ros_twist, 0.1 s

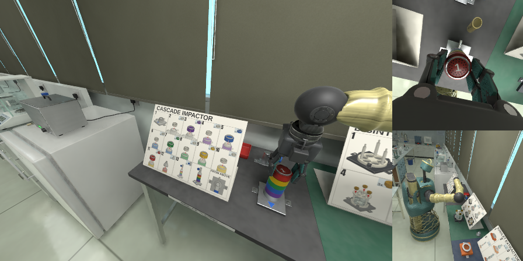R 477 -227 142, 12 -4 -99, -33 -94 0, 53. Base. Camera 139 12 471, 85 12 -51, 14 -99 0

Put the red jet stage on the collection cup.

twist: {linear: {x: 0.000, y: 0.000, z: 0.000}, angular: {x: 0.00, y: 0.00, z: 0.00}}
gripper: {position: 0.074}
cmd_vel: {linear: {x: 0.000, y: 0.000}, angular: {z: 0.00}}
